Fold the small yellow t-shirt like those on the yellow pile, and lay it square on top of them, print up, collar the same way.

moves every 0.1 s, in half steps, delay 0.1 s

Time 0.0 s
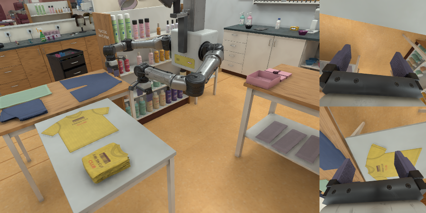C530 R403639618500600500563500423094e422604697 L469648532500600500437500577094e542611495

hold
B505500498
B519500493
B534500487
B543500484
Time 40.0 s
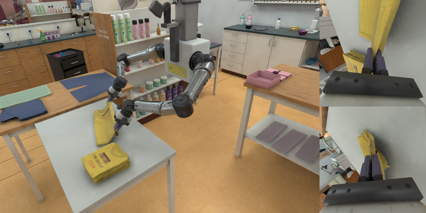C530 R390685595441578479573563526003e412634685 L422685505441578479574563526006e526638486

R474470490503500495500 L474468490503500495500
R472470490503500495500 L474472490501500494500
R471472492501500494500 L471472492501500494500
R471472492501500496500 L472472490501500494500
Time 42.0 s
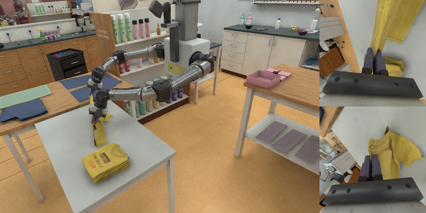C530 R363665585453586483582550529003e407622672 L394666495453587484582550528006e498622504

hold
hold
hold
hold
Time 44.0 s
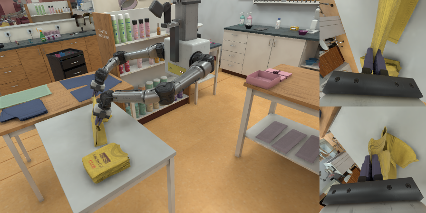C530 R367669587452586483581551529003e407624674 L399670497452586483581551529006e503625499

R517522506502498502500 L521520507500498502500e522504482
R519522506 L521520507500500502500
R519522506500500502500 L521522507500500502500
R519522508498500502500 L521524507500500502500
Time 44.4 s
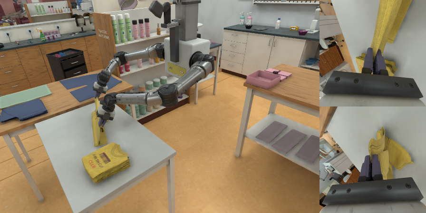C530 R371674588451585483580552529003e408626676 L403674498451585482580552529006e507627496

R517524508499500504500 L521526509500500502500
R517524506 L519524506500498502500
R518524504500498502500 L517522506500498502500
R515522505498498502500 L517522506500500502500
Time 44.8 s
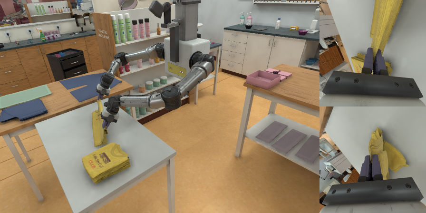C530 R374678589449584482579554529003e409628678 L408679500450584481579554530006e511630493

R513522505 L515522505500500502500
R511522505500500502500 L515522505499500504500
R512522503499500504500 L513522505
R512522503499500504500 L514522503498500502500
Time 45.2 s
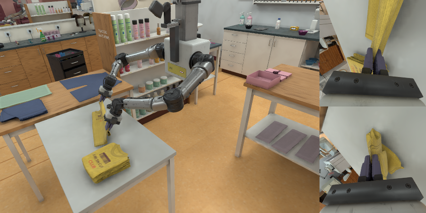C530 R377683590448583481578555529003e410631679 L411683501448583481578556530006e514633492

R511522505 L512522503498498502500
R509520504500498502500 L511522505499498504500
R509520504499498504500 L513522505
R511520505 L513520505500500502500
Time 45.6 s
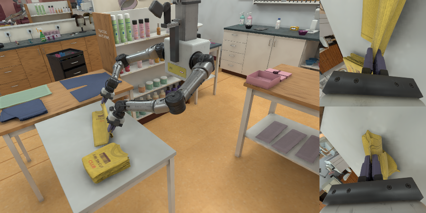C530 R380688591447582480577557529003e411633680 L413688502446582480576557530006e516636491

R511520505499500504500 L513520505497500503500
R511520505497500503500 L513520505
R513520505497500505500 L513520505499500504500
R513520505499500506500 L513518505499500506500
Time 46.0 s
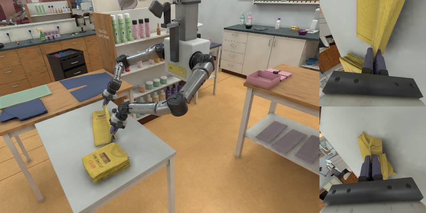C530 R382692592445581479575559529003e411635681 L416692503445581478575559529006e519638491

R513520505499500506500e503508503 L514518503496500507500
R513518505497500505500e502504500 L516520503497500505500
R515518505497500505500e503506505 L513518505499500506500
R515518505499500506500e505512503 L513518505499500506500
